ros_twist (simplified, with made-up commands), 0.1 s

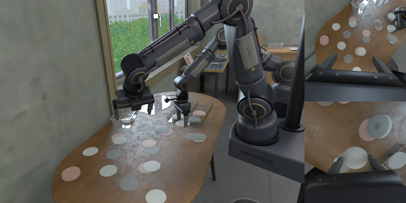R 478 55 830, 0 0 -100, 87 -50 0, 80. L 394 478 1065, 44 -27 -86, -53 -85 0, 110. Base. Camera -167 956 1398, 65 -67 -37, -73 -68 -6

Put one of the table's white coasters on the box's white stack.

right_twist: {linear: {x: 0.166, y: -0.168, z: 0.032}, angular: {x: 0.00, y: 0.00, z: 0.00}}
right_gripper: {position: 0.079}
left_twist: {linear: {x: 0.000, y: 0.000, z: 0.000}, angular: {x: 0.00, y: 0.00, z: 0.00}}
left_gripper: {position: 0.110}
cmd_vel: {linear: {x: 0.000, y: 0.000}, angular: {z: 0.00}}
